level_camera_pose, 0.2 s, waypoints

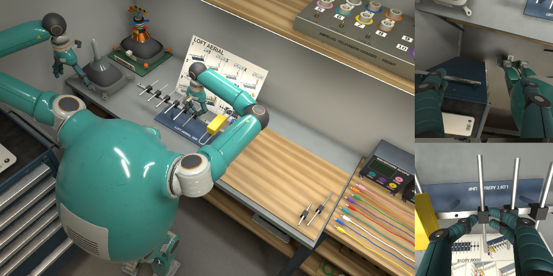R 9 1045 970, -1 100 4, -83 -3 56, 18, tips 0 -19 144, 12 17 146, -12 16 146. L -458 852 930, 0 100 0, 89 0 -46, 126, tips 0 75 145, 12 -74 147, -12 -74 147. Base. Camera 1186, 5 78 62, 100 -6 0
R502761493499600504417497556018t500500500i500500500m500500500 L385713482500600500589500454126t500500500i500500500m500500500 B500500500

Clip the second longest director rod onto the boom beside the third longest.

R502761493499600503417497556018t500501500i500499500m500499500 L386713483500600500589500454126
